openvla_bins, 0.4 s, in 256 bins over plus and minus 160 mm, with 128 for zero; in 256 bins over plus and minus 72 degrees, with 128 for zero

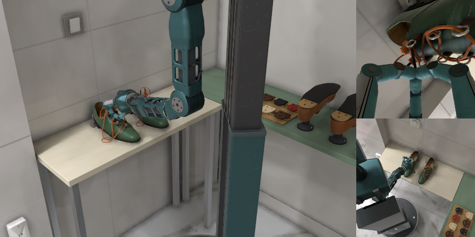R -292 -39 1739, -74 26 62, -25 75 -61, 0, tips 0 -7 138, 7 4 138, -7 4 136. Base. Camera 934, -1 -87 -49

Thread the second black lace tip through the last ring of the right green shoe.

138 128 142 128 129 127 1 128 128 128 128 128 128 128 128 128 128 128 128
